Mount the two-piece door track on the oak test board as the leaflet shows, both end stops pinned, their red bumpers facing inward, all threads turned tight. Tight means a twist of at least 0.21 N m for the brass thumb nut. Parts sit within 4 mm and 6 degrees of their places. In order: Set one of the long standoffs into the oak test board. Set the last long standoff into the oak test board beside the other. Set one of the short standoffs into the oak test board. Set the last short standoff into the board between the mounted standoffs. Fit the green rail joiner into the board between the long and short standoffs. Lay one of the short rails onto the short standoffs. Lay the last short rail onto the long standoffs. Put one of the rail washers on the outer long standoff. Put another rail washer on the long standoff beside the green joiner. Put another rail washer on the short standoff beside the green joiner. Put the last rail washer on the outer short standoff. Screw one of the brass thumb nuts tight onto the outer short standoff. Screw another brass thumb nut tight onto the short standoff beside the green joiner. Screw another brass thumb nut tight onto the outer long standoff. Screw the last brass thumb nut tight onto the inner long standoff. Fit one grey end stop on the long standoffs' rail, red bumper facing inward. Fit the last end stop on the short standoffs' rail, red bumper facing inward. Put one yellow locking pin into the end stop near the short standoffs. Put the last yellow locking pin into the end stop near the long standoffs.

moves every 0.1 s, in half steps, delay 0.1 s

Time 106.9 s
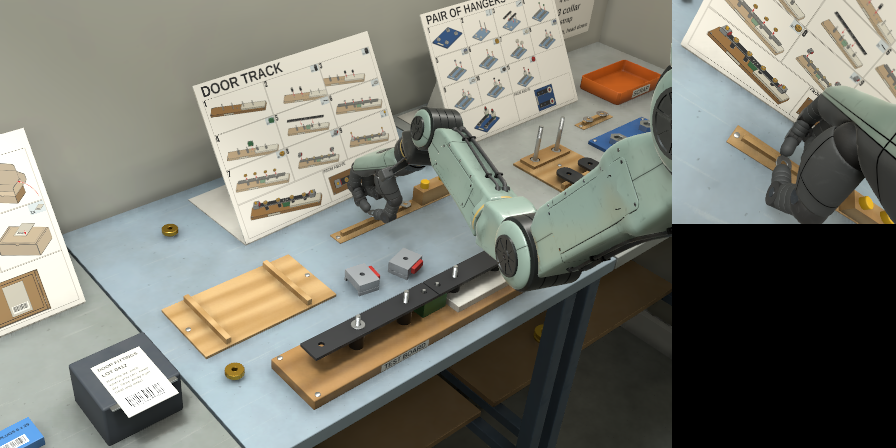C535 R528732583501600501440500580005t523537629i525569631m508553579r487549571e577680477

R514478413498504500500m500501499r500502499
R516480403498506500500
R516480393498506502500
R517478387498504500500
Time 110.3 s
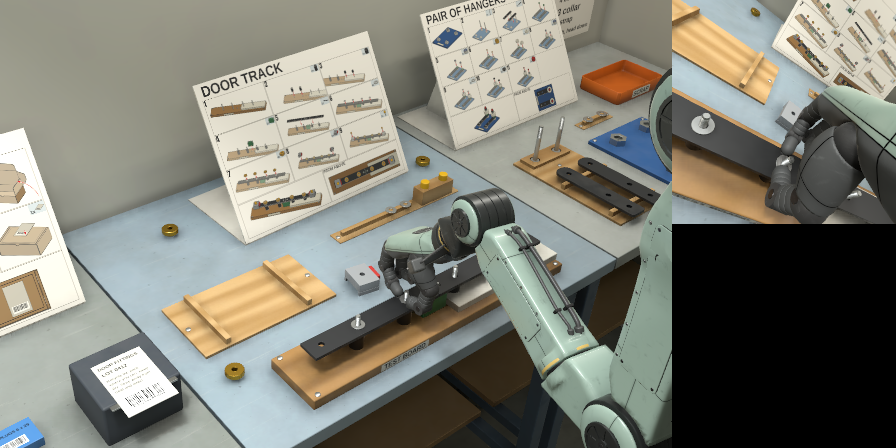C535 R537729520499600499449500586008t523535629i525571631m508554578r487551569e595696423

Rt500492501i498511499m500499507r500498506
Rt500496500m500500507r500498508
Rt500500499m500500507r500499506
Rt500503499m500500505r500499504
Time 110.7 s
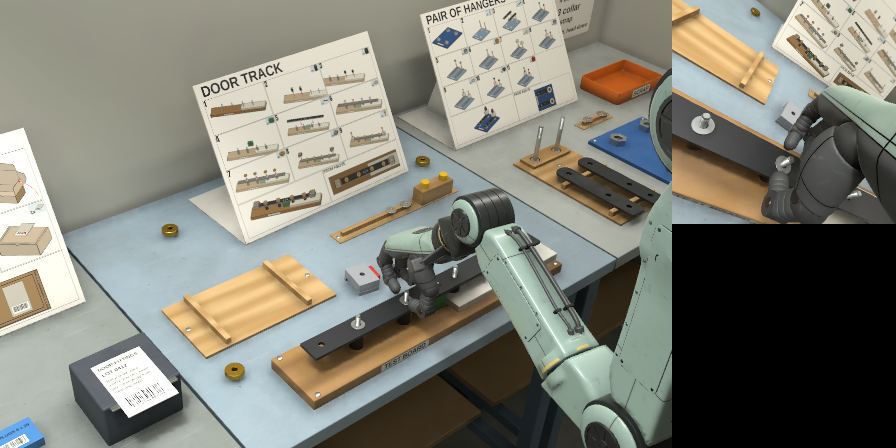C535 R537729520499600499449500586020t522528629i523582630m508553584r487549576e595696423

Rm500500504r500500502
Rm500500502r500500502
hold
hold
R500484500
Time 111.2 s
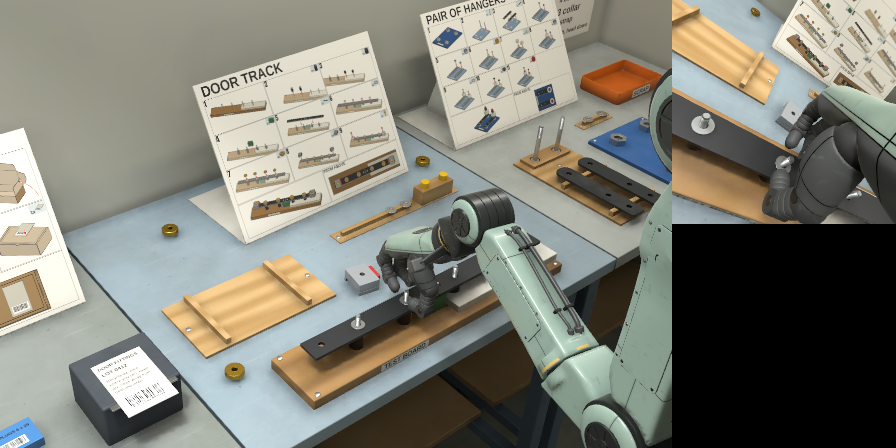C535 R537729520499600499449500586018t522531629i523582630m508553589r487549580e595696423

R499466504
R500452524
R501450551500498500500
R501470584500496498500
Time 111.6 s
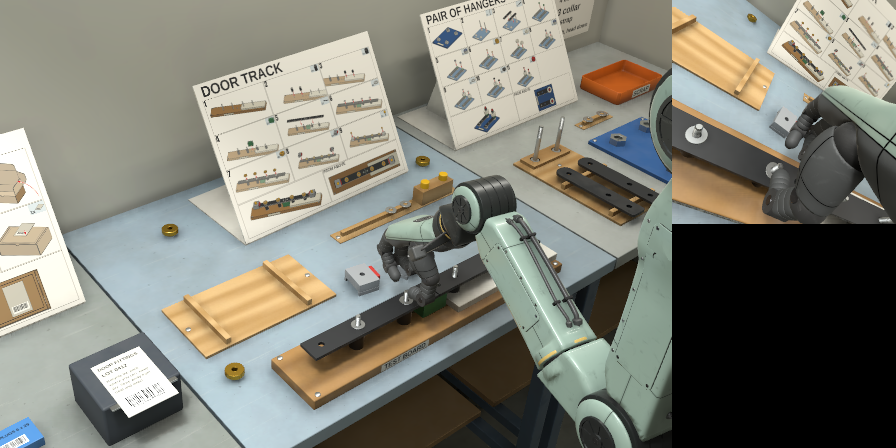C535 R537721523499600500449500586018t522531629i523582630m508553589r487549580e592696431

R500496608500494498500
R501514616500494500500
R501522616500494500500
R501524614502496500500
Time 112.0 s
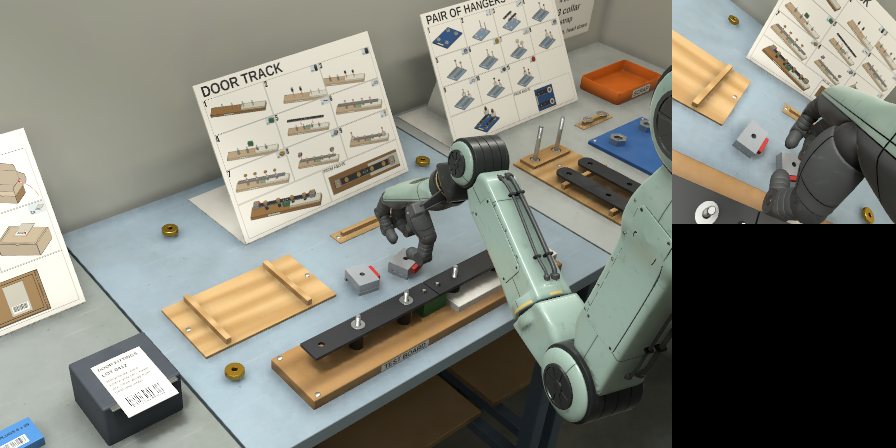C535 R537721547500600499445501583018t522531629i523582630m508553589r487549580e585692451

R502526612504496501500
R502528608502496500500
R501526604502496500500
R501524596504496501500
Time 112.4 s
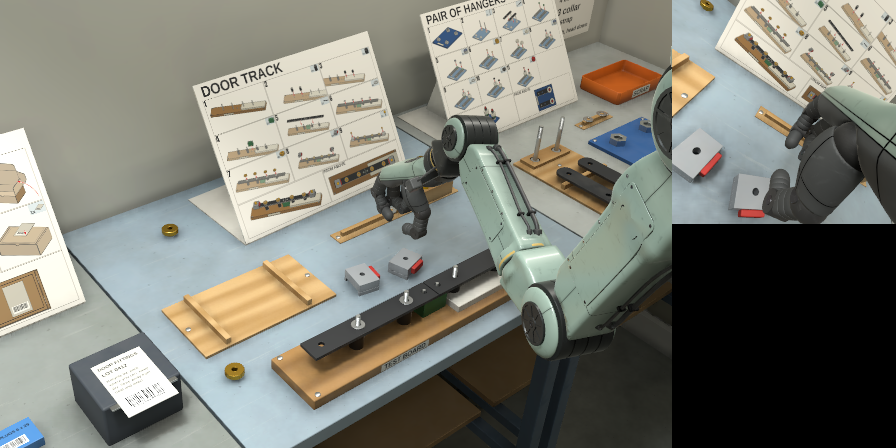C535 R538727571500600499442501581018t522531629i523582630m508553589r487549580e582684471

R499522585504496501500
R500520577
R499520569502498500500
R501520561
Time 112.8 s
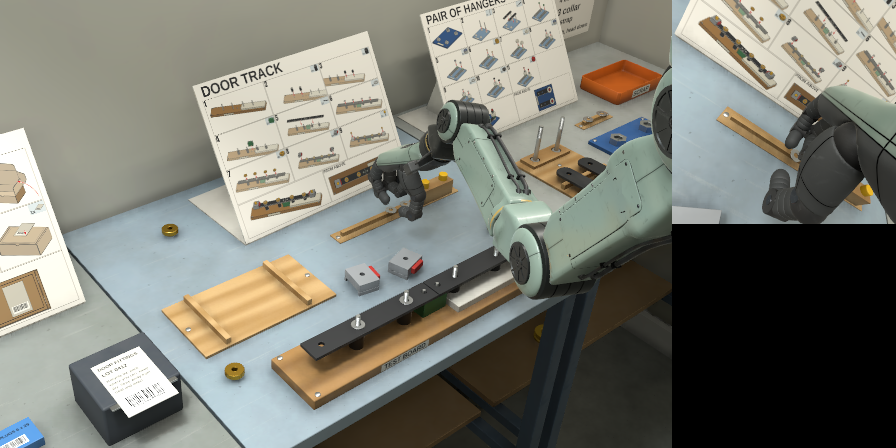C535 R538731590500600499440501580018t522531629i523582630m508553589r487549580e580674487

R500520555502498500500
R500520543504498501500
R500520531
R499516516502500500500
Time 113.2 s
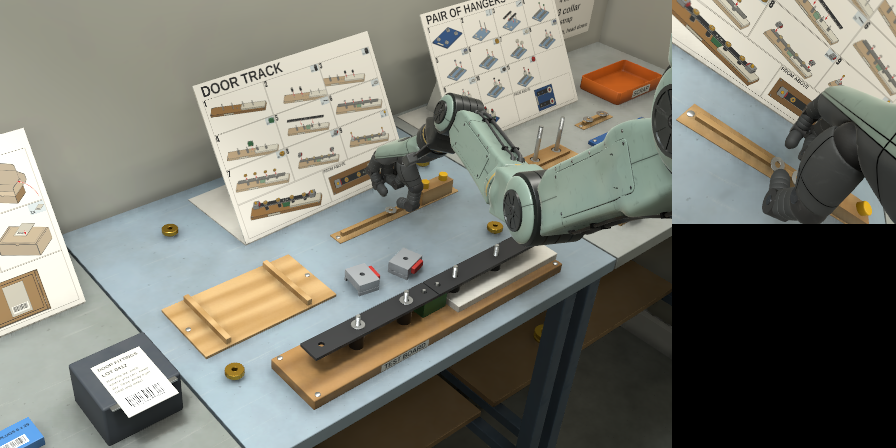C535 R538736601500600500438500579018t522531629i523582630m508553589r487549580e578664498

hold
hold
hold
hold
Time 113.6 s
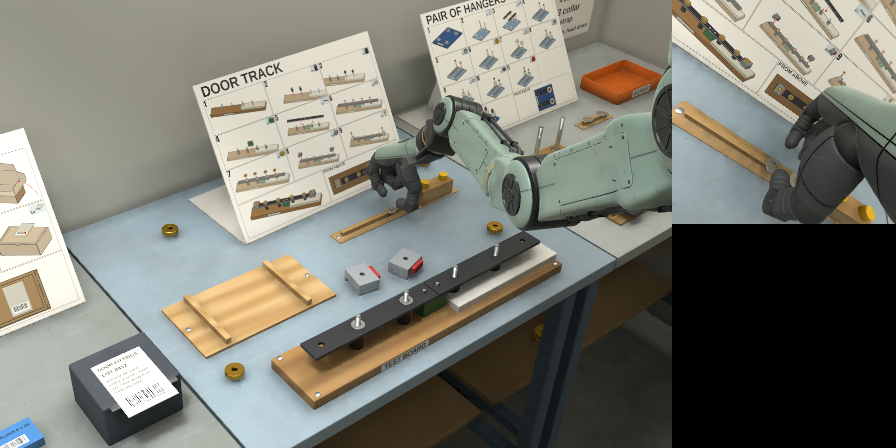C535 R538737602500600500438500579018t522531629i523582630m508553589r487549580e578663499

R498512500500498500500
R498524500
R498524500
R500518498
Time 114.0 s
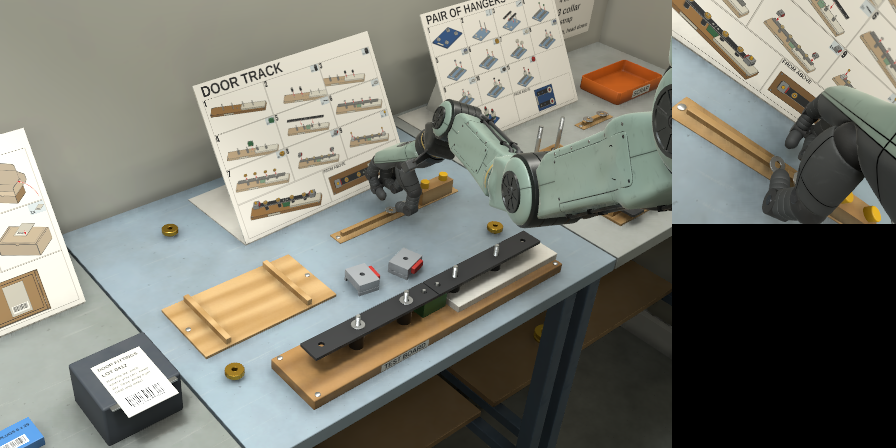C535 R537740602500600500438500578018t522531629i523582630m508553589r487549580e578661500

R500510498
hold
hold
Rt500501500i500498500
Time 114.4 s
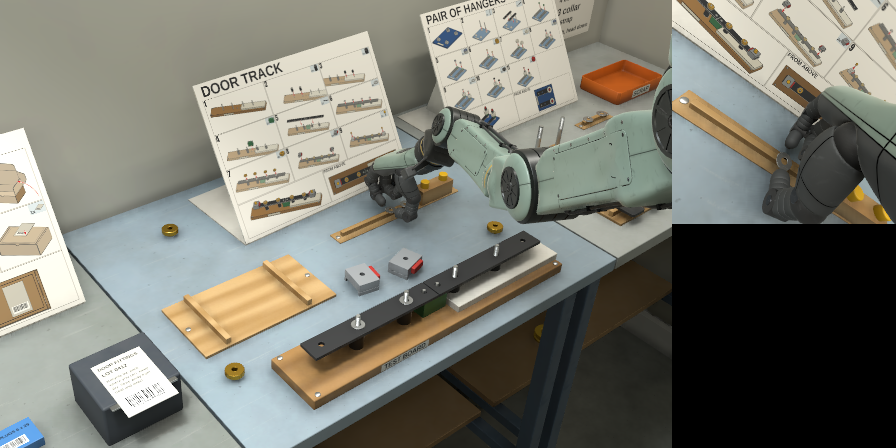C535 R537742602500600500438500578018t522531629i523582630m508553589r487549580e578661501

Rt500504500i501495500
hold
Rt500504500i501495500
Ri500495500
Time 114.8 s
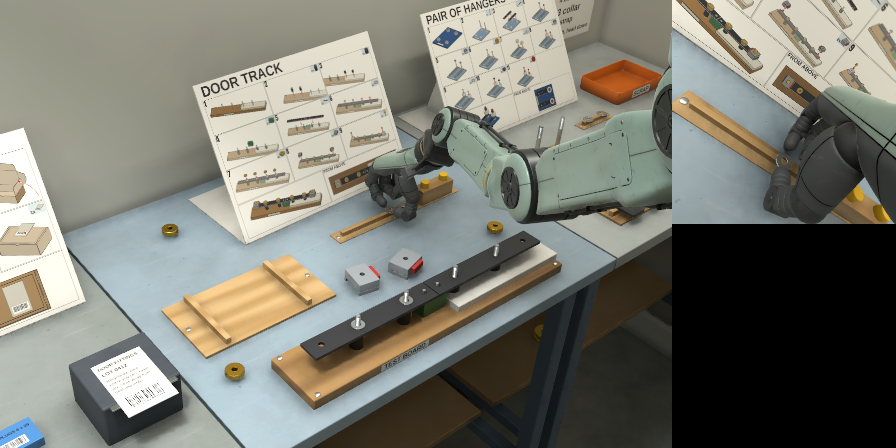C535 R537742602500600500438500578012t522534629i524577630m508553589r487549580e578661501

Ri500495500
Rt499502500i500495500
Rt500503500i501495500
Rt500503500i501495500
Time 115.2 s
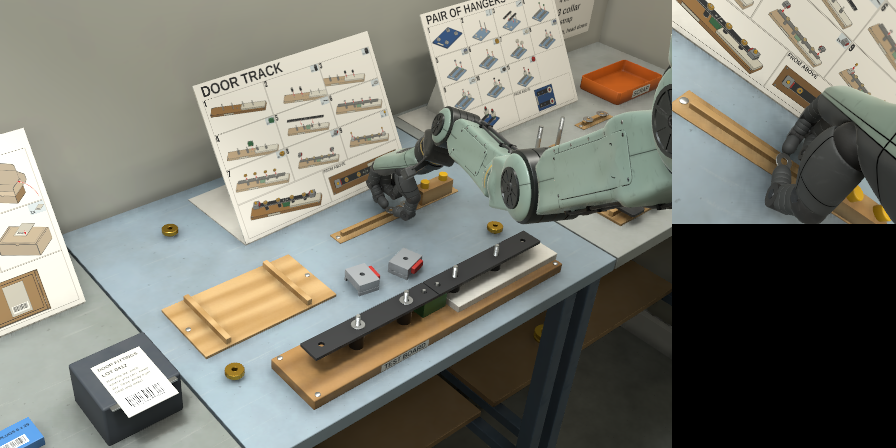C535 R537742602500600500438500578006t522537629i524572631m508553589r487549580e578661501

Rt500499500i500499500
Rt500501499i500498499m500500499r500500499
Rt500503498i500497498m500500496r500500496
R500500500
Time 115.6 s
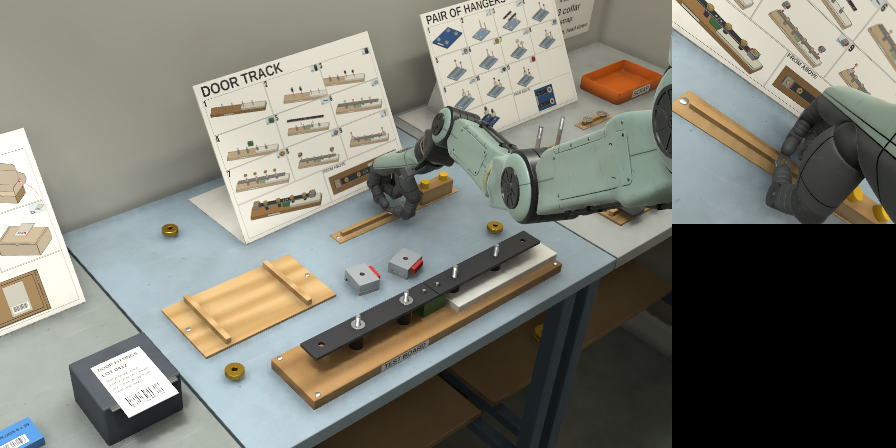C535 R537742602500600500438500578006t522537629i524571631m508553588r487549579e578661501

R500492500t501504498i501496498m500500496r500500496
R500486500t501504499m500500496r500500497
R500482500m500500496r500500497
R500482498m500500496r500500497
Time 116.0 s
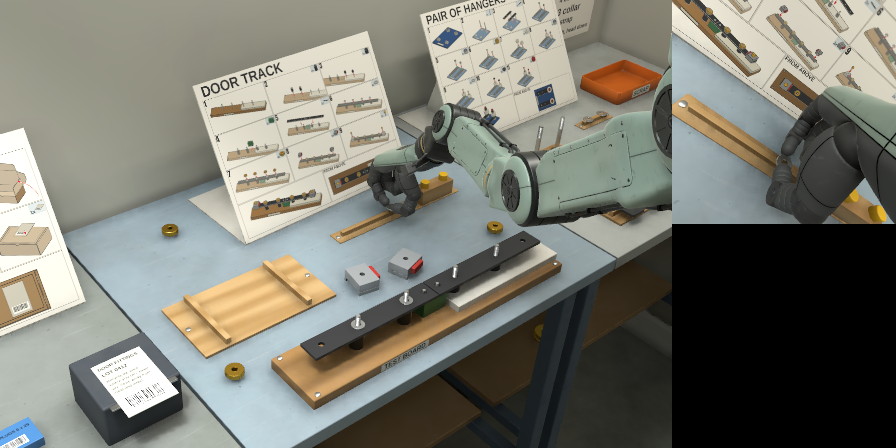C535 R537740602500600500438500578005t522537629i524570631m508553582r487549574e578662500

R505476485500502500500m500500496r500501497
R509468471500504500500
R514470458498506500500m500501498r500501498
R516474448498506500500
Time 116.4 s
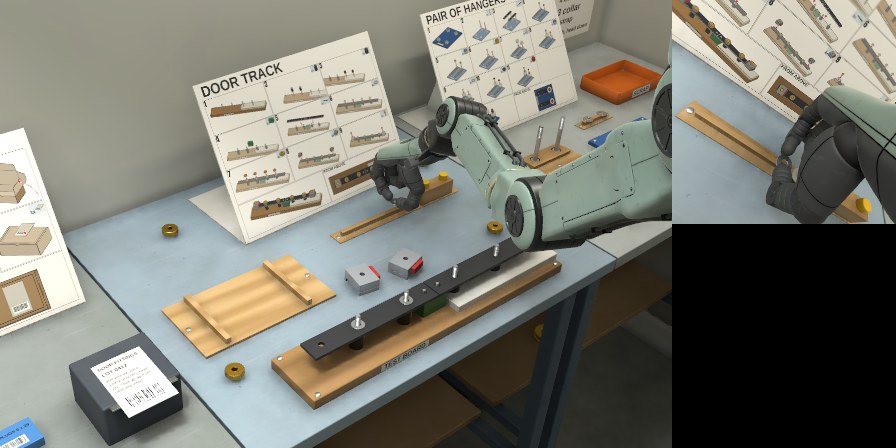C535 R539733596500600500440500580005t522537629i524570631m508553578r487550571e580671491

R519478442500506500500r500501498
R519480439500506500500
R523480429498508500500
R527480422498510500500
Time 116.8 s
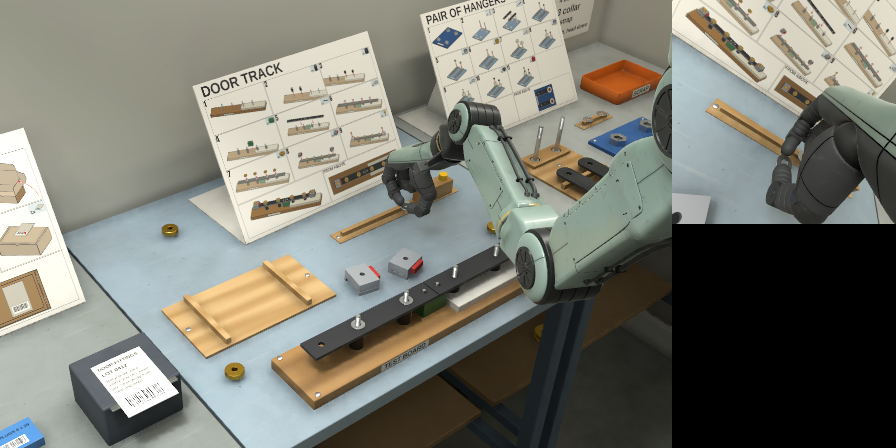C535 R544729583500600501444499583005t522537629i525570631m508554578r487551569e583682476

R530480412498510500500
R532478404498510500500
R533478398498512500500
R536478391498512500500
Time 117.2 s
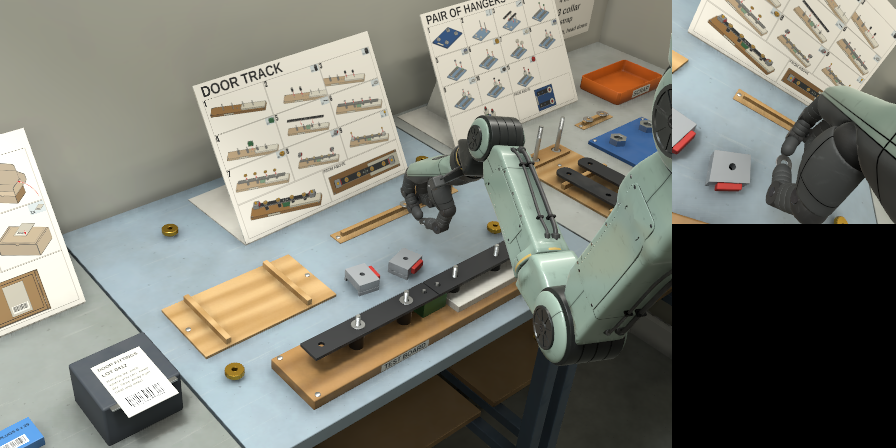C535 R551723562500600501452499587005t522537629i525570631m508554578r487551569e587691457

R536480391496512499500
R533486400496512499500
R527496420498510500500
R518508446498506500500
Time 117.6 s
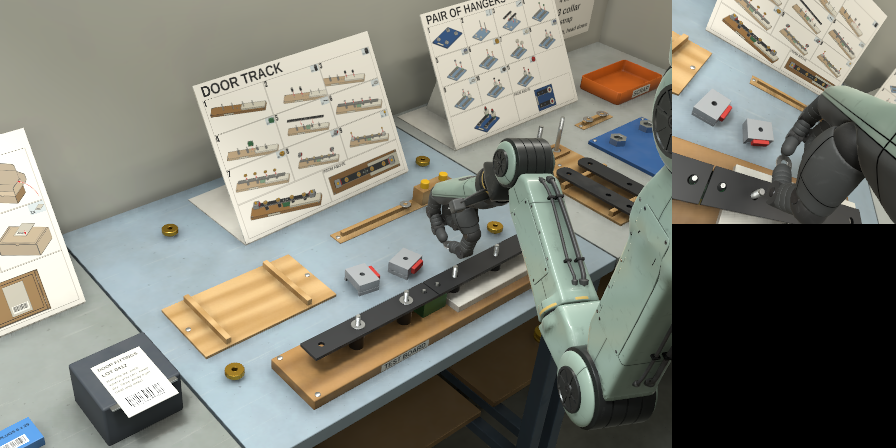C535 R558720541500600501459499591005t522537629i525570631m508554578r487551569e592696437

R509512471
hold
R500502498
R500500500
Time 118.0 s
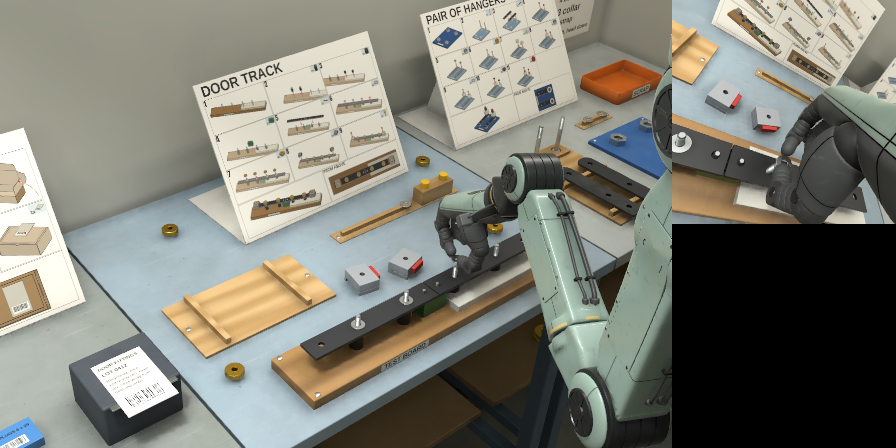C535 R560722537500600500460500592005t522537629i525570631m508554578r487551569e593696433

hold
R500502500
R498508500498502498500
R496514497
R496518497500500500500
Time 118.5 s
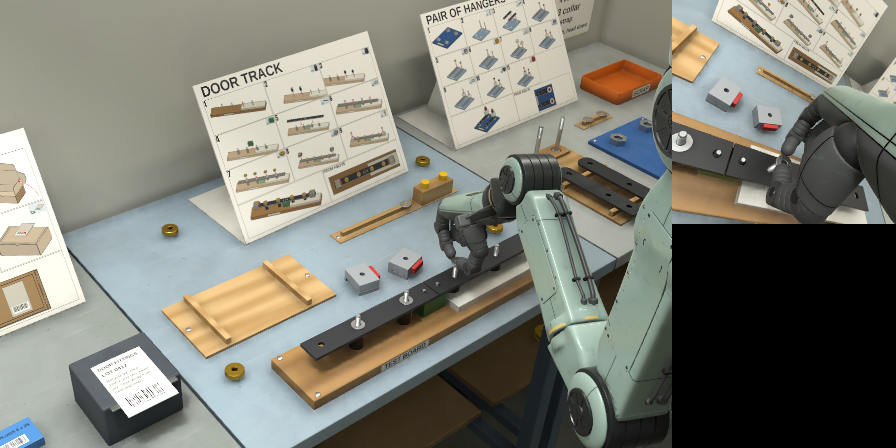C535 R559723537501600499461501592005t522537629i525570631m508554578r487551569e593696433

R500520500
R502520500
R500518500
R500516498
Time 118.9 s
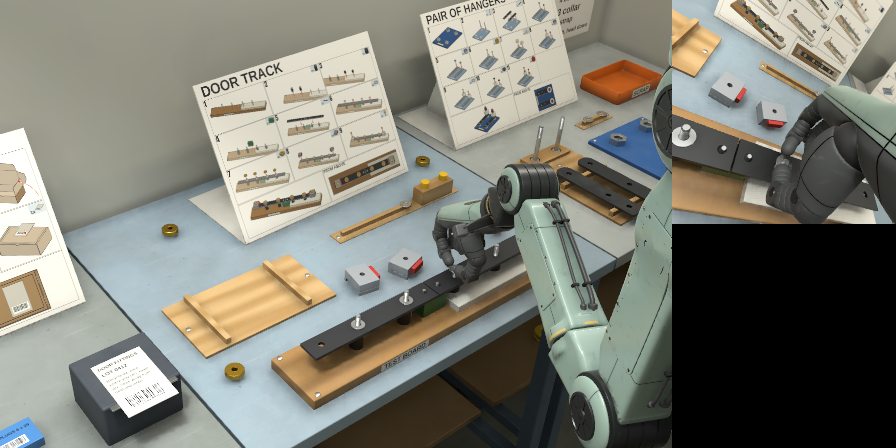C535 R559728537500600499461501592005t523537629i525570630m508554578r487551569e593696431

R500512498
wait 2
R500500500
hold
Rt500502499i500498499
Rt500501500i500499500
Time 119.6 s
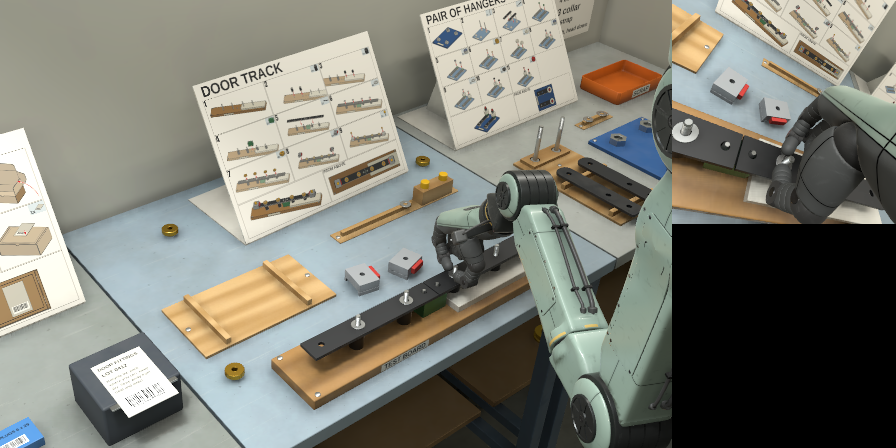C535 R559729537500600499461501592005t523538629i524570630m508554578r487551569e593696431

Rt500499500i500501500
hold
Rt500498500i500502500
Rt500498500i500502500
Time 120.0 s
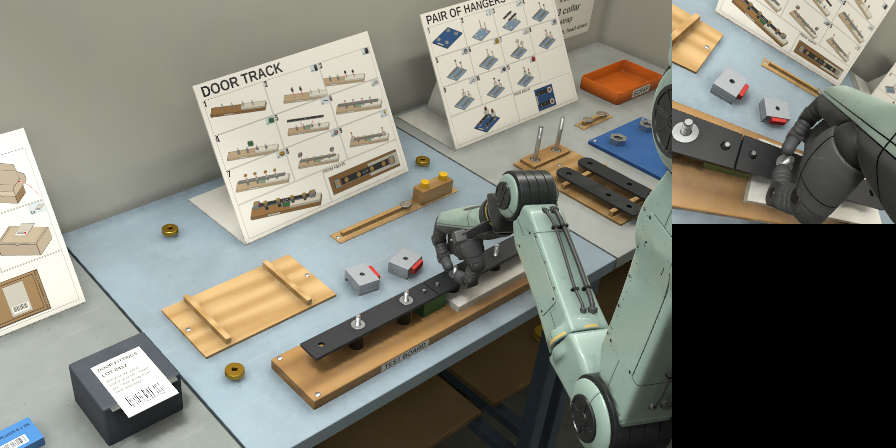C535 R559729537500600500461501592007t522537629i524571631m508554578r487551569e593696431

Rt500495500i499505500m500500501r500500501
Rt500492501i499509500m500499506r500498505
Rt500494500i499509500m500499508r500498507
Rt500498500i499506500m500499508r500498508
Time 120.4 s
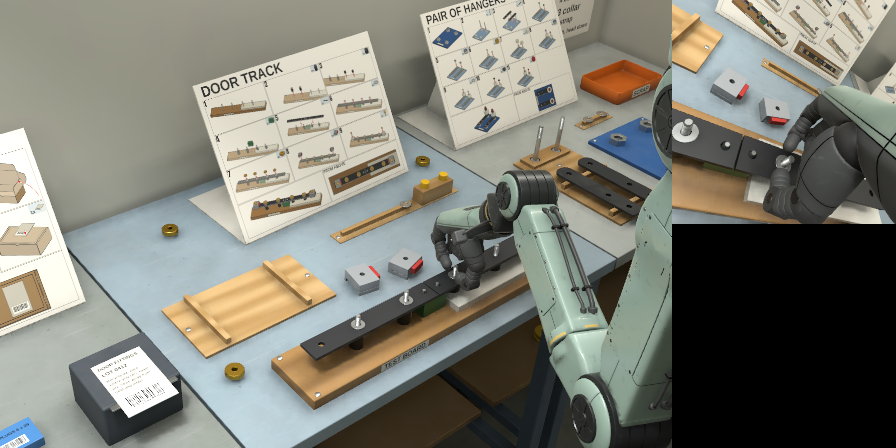C535 R559729537500600500461501592018t522529629i523580631m508553583r487549573e593696431

Rm500500506r500499506
hold
hold
Rm500500501
hold
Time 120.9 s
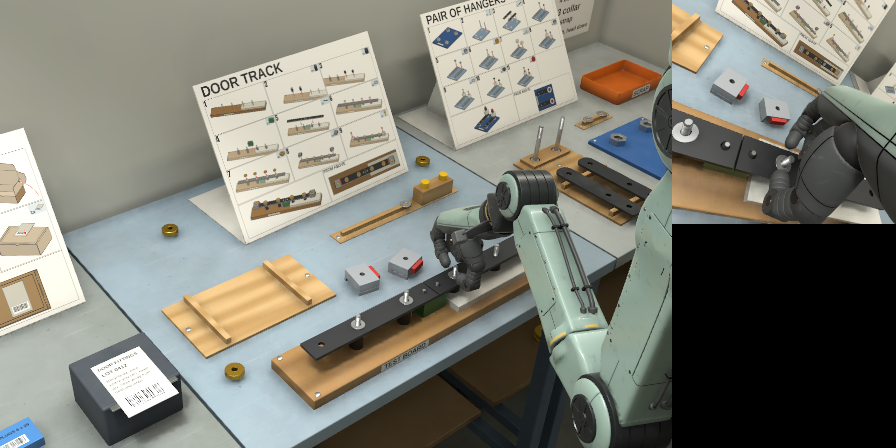C535 R559729537500600500461501592018t522530629i523582631m508552589r487548580e593696431

Rr500500501
hold
R500494500
R500478500
R501462506500496500500
R502450521500488500500
R505456542500476500500
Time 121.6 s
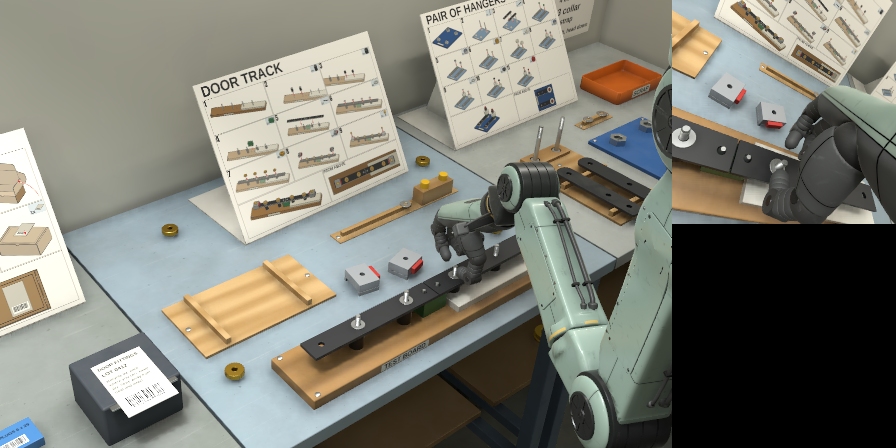C535 R559723538501600500458500591018t522530629i523582631m508552589r487548580e592696435

R509480563500462500500
R511502575500454500500
R512516579500452500500
R511524573500452502500
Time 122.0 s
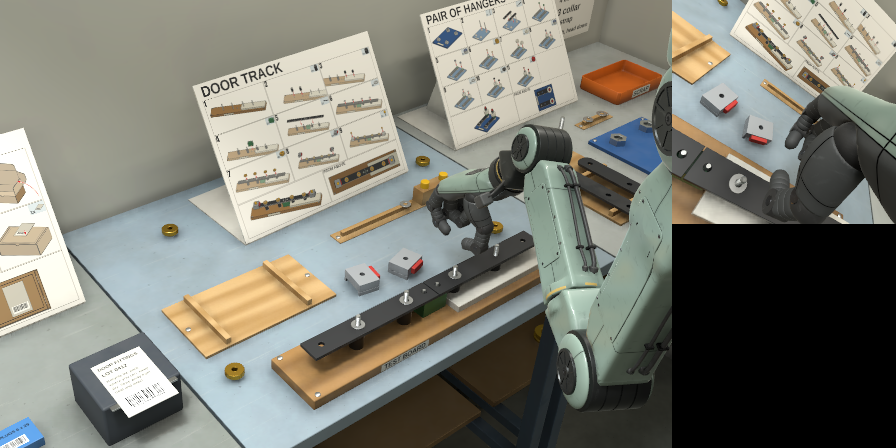C535 R561720552501600500434501575018t522530629i523582631m508552589r487548580e592692455

R510528569500456502500
R510530565502460500500
R510538557502466500500
R506544546502470500500
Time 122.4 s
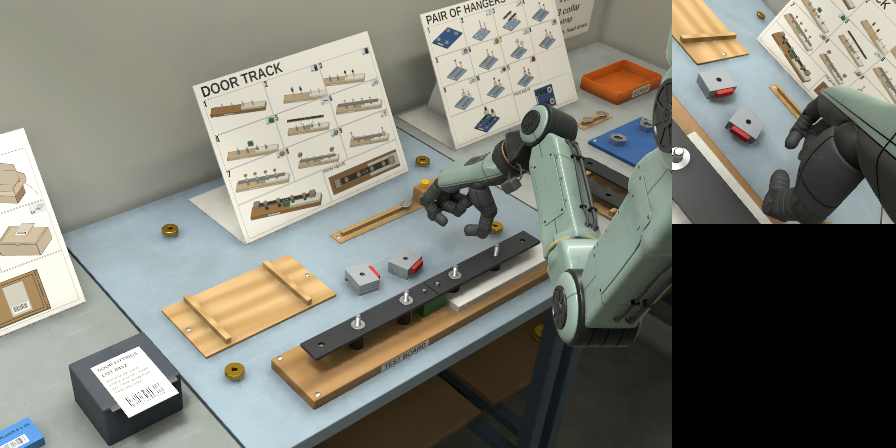C535 R563727567500600500413500549018t522530629i523582631m508552589r487548580e594684474

R504540531502480500500
R503532515502490500500
R501518504
hold
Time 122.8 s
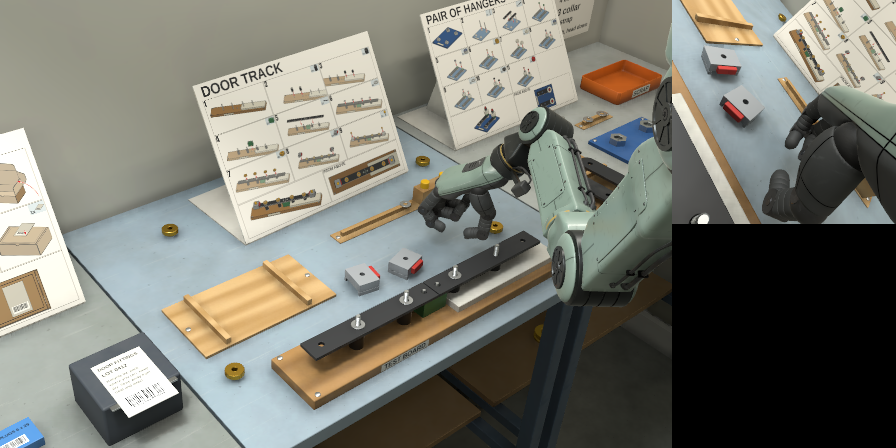C535 R564735573500600500407500537018t522530629i523582631m508552589r487548580e594680480

hold
hold
hold
B506500500
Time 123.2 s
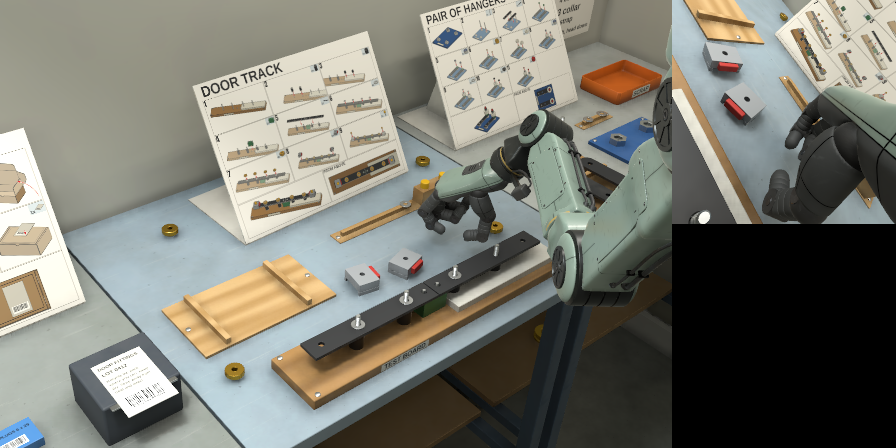C535 R564735573500600500407500537018t522530629i523582631m508552589r487548580e594680480

B518500500
B532500499
B542500499
B549500499
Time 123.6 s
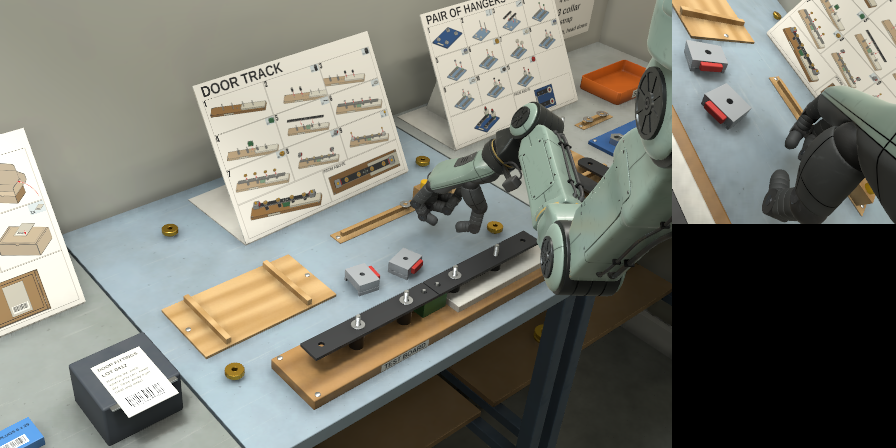C535 R558735583500600501407499537018t522530629i523582631m508552589r487548580e589680491

B551500499
B549500499
B543500499
B534500499
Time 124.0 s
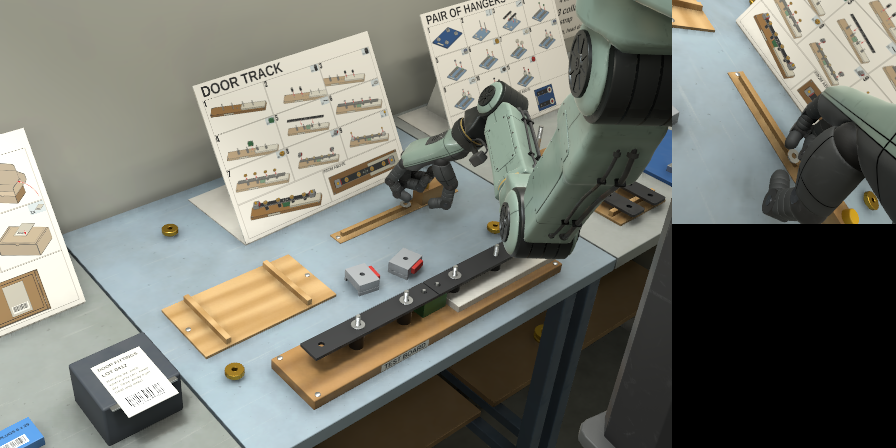C535 R548735603500600500407500538018t522530629i523582631m508552589r487548580e578680510

B521500499
R501498496500500500500
hold
R503494494
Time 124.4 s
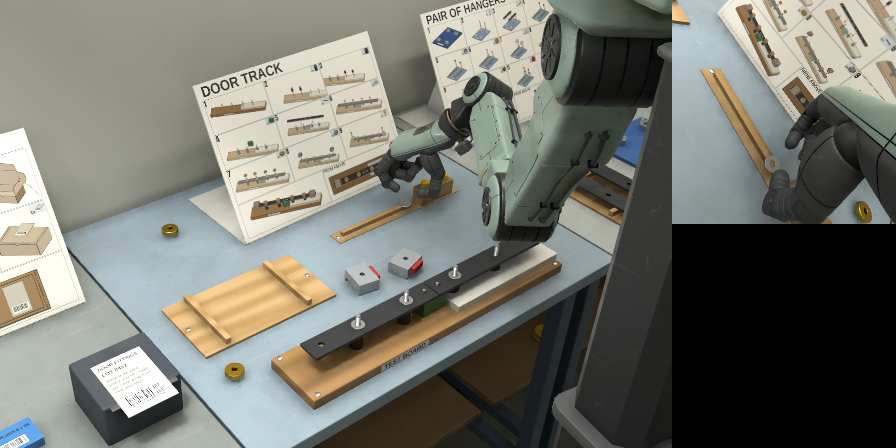C535 R546736607500600500407500538018t522530629i523582631m508552589r487548580e576680515

hold
hold
hold
hold
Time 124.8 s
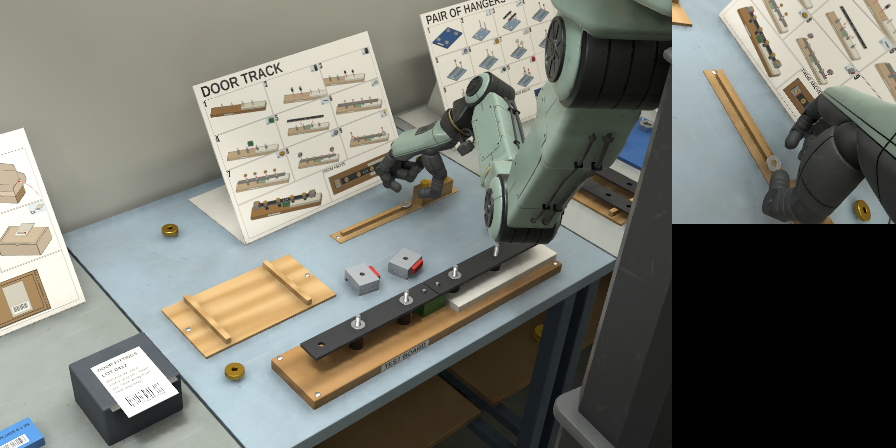C535 R546736607500600500407500538018t522530629i523582631m508552589r487548580e576680514

hold
R496508499
R491518502
R491524502500498500500
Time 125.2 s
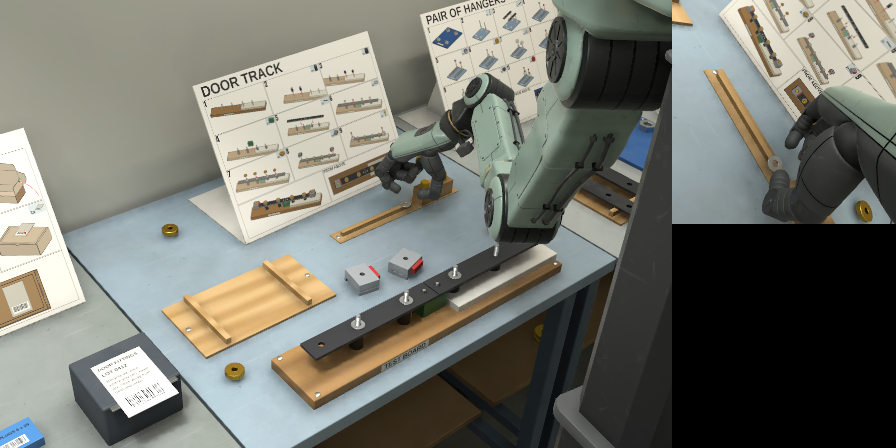C535 R545737607500600500407500538018t522530629i523582631m508552589r487548580e576680515

R496524501
R498520500
R500512500
R500506500
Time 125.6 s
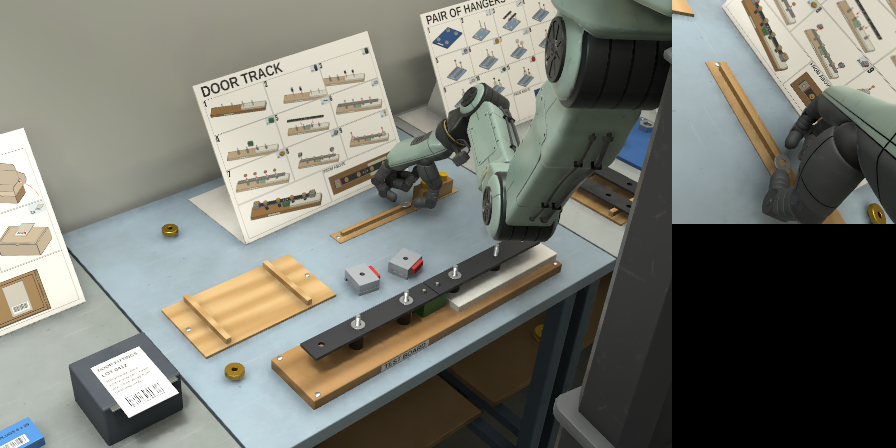C535 R545742607500600500407500537018t522530629i523582631m508552589r487548580e575680515

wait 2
R500500500
Rt500502500i500498500
Rt500505500i501495500
hold
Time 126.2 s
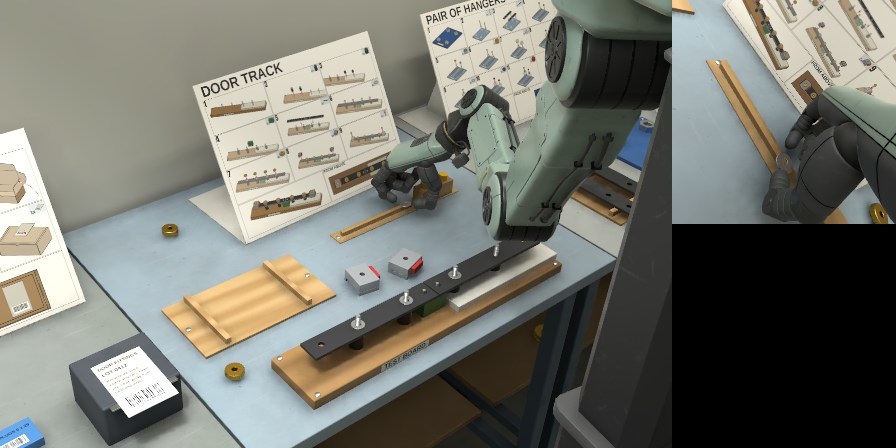C535 R545742607500600500407500537017t522531629i523581631m508552589r487548580e575680515

Ri501495500
Rt500502500i501495500
Ri500495500
Rt500502500i500495500
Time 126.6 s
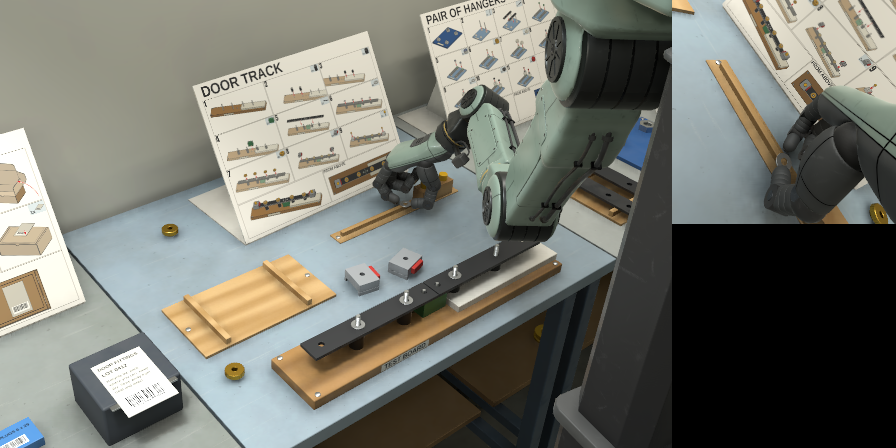C535 R545742607500600500407500537009t523536629i524575631m508552589r487548580e575680515

Rt500503500i500495500
Rt500504500i501495500
Rt500500499i500499499
Rt500501498i501497498m500500497r500501497
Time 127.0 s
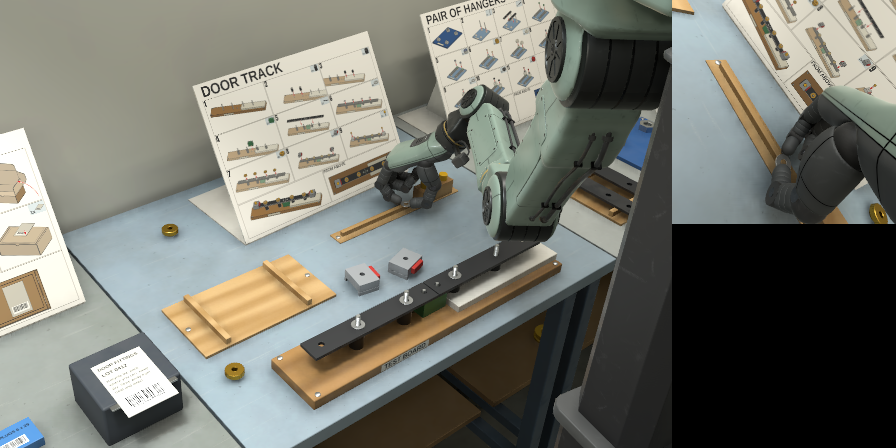C535 R544742608500600500407500537005t522538630i524571632m508552589r487548580e575680515

Rt500502498i501497497m500500496r500500496
Rt500503499i501495498
R500492498m500500496r500500496
R500484498m500500496
